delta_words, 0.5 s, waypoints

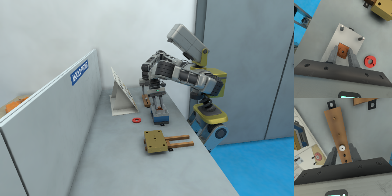R -17 495 1309, -1 100 0, 99 1 13, 39. L 67 483 1016, 16 91 -39, -92 0 -39, 31. Base. Camera 568, -1 38 92, 100 3 0

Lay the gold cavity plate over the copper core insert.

R left 2 down 3 near 7 tipright 1 L left 3 up 35 near 18 tipaway 2 cw 1 B500500500
